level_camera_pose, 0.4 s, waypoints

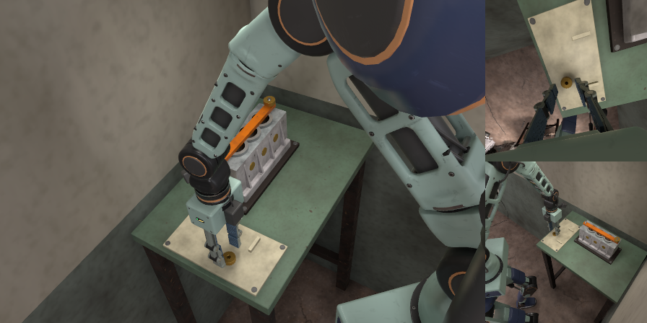R -113 785 526, 0 100 0, 56 0 83, 44. Base. Camera 1643, -7 71 70, 99 10 0
R472696382500600500556500583044 B500500500

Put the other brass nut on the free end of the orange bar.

R472701382500600500556500583044
